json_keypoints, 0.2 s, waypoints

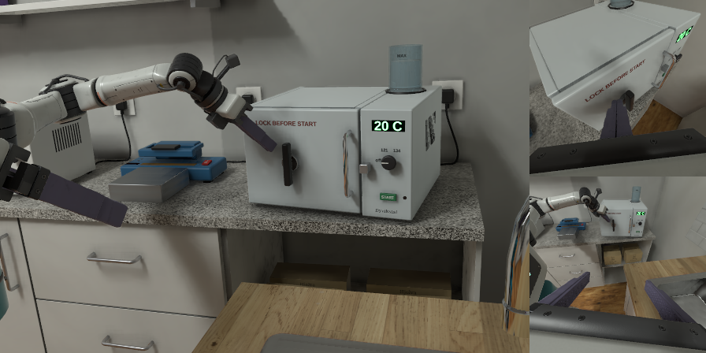R 339 -32 272, 23 79 -57, 92 -36 -12, 128. L 457 634 171, 55 45 -70, 64 -77 1, 0. Camera 652 -550 445, -17 95 -28, 99 15 -7
{"right": {"points": [311.2, -126.8, 340.0, 271.1, -5.1, 281.4, 407.7, -58.8, 263.0]}, "left": {"points": [391.0, 579.4, 255.6, 463.3, 625.9, 171.3, 450.4, 641.2, 171.0]}}

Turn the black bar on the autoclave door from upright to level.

{"right": {"points": [311.3, -126.9, 340.0, 271.2, -5.1, 281.3, 407.8, -58.9, 263.0]}, "left": {"points": [398.1, 579.9, 238.7, 471.9, 624.5, 154.3, 455.8, 643.6, 154.0]}}
